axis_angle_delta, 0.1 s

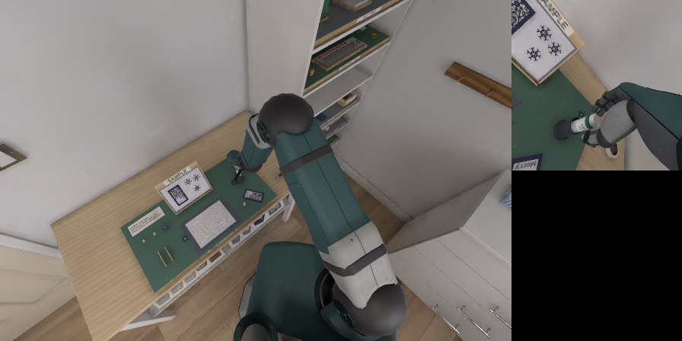R 471 392 138, 13 -6 -99, 59 80 3, 43, tips 15 18 124, 21 75 126, 4 76 126. Base. Camera 5 190 971, 49 13 -86, 25 -97 0

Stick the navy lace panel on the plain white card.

position: 0.0 0.0 1.7; rotation: 0.29 0.54 -0.79 6.1; gripper: 4.3; thumb: 0.0 0.0 0.0; index: 0.0 0.0 0.0; middle: 0.0 0.0 0.0
base: 0.0 0.0 0.0
